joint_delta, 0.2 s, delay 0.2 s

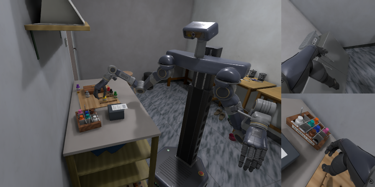R joints 80 52 -40 84 50 -87 -19, 442 -551 113, 1 0 -100, 99 -14 1, 32, tips 15 23 124, 24 70 125, 6 71 125, -10 40 66, -21 39 59. L joints 99 37 -42 129 56 -99 -5, 341 419 172, 20 4 -98, -96 -17 -20, 96, tips 15 12 123, 21 -106 124, 4 -106 125, -13 -107 122, -28 -104 102. Torso joints 519. Base. Camera 975 439 680, -63 -64 -44, -72 69 3

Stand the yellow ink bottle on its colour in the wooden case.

R568577532308657442171501t500500500i500500500m500500500l500500500 L501497498500497501498500 T501 B500500500
